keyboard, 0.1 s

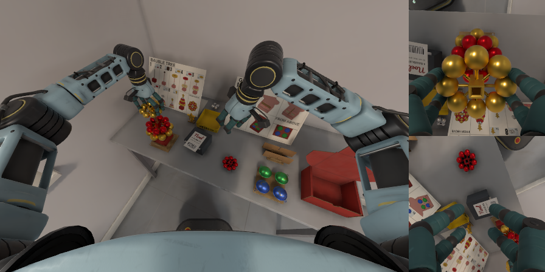R 90 355 305, -12 98 17, -80 0 -60, 31, tips 19 -23 131, 19 23 131, -19 23 131, -19 -24 131. L -245 433 467, 0 100 0, -93 0 37, 80, tips 19 47 130, 19 -49 131, -19 -50 131, -19 48 131. Base. Head 0 54. Camera 700, 0 81 58, 100 0 0

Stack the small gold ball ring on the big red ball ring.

L> f6 x15
